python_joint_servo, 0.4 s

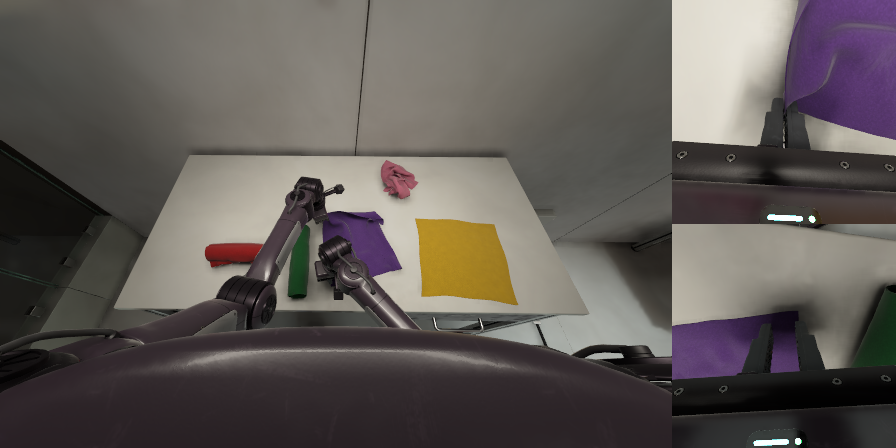R joints -1 1 -40 92 7 -89 22, 366 3 914, 0 0 -100, -19 98 0, 22. L joints 27 -10 -10 53 -2 -70 -60, 605 49 916, 18 -13 -97, -95 -28 -14, 2. Torso joints 945. Base. Head 0 58. Camera 124 0 1642, 53 0 -85, 0 -100 0
right.servo_j([-0.023, 0.025, -0.691, 1.600, 0.118, -1.560, 0.382])
right.gripper.move(0.022)
left.servo_j([0.475, -0.181, -0.172, 0.925, -0.031, -1.215, -1.042])
left.gripper.move(0.002)
torso.move(0.945)
base.move(0.000, 0.000, 0.000)
head.move(0.000, 1.013)

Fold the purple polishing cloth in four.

right.servo_j([-0.017, 0.014, -0.680, 1.553, 0.114, -1.524, 0.374])
left.servo_j([0.475, -0.181, -0.171, 0.924, -0.031, -1.216, -1.042])
left.gripper.move(0.000)
head.move(0.000, 1.012)
